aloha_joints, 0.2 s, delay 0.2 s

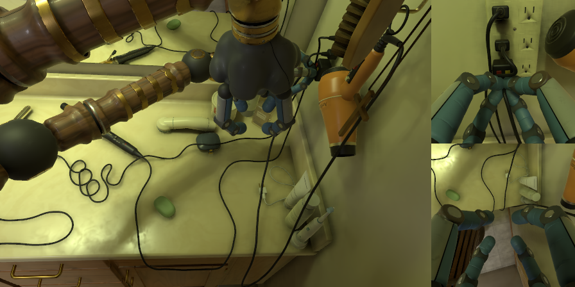R joints -58 89 71 113 -98 -97 69, 633 -226 436, 9 -19 -98, -58 -81 10, 46, tips 0 -33 179, 32 0 178, 0 32 178, -33 0 178. L joints -10 58 -39 39 -58 40 -138, 905 -331 338, 28 -96 1, -71 -20 67, 3, tips 0 12 176, 10 0 175, 0 -10 175, -12 0 175. Torso joints 399. Base. Camera 266 -214 852, 56 8 -82, 27 -96 10
[-0.178, 1.015, -0.679, 0.685, -1.006, 0.695, -2.401, 0.01, 0.000, 0.012, 0.176, 0.010, 0.000, 0.175, 0.000, -0.010, 0.175, -0.012, 0.000, 0.175, -1.016, 1.549, 1.236, 1.967, -1.715, -1.686, 1.207, 0.23, 0.000, -0.033, 0.179, 0.032, 0.000, 0.178, 0.000, 0.032, 0.178, -0.033, 0.000, 0.178, 0.399, 0.000, 0.000, 0.000]

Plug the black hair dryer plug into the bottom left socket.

[-0.156, 1.003, -0.705, 0.734, -1.028, 0.670, -2.359, 0.00, 0.000, -0.007, 0.163, -0.017, 0.000, 0.155, 0.000, 0.017, 0.155, 0.016, 0.000, 0.155, -1.009, 1.552, 1.239, 1.966, -1.713, -1.688, 1.203, 0.23, 0.000, -0.033, 0.179, 0.033, 0.000, 0.178, 0.000, 0.033, 0.178, -0.033, 0.000, 0.179, 0.399, 0.001, -0.001, -0.004]
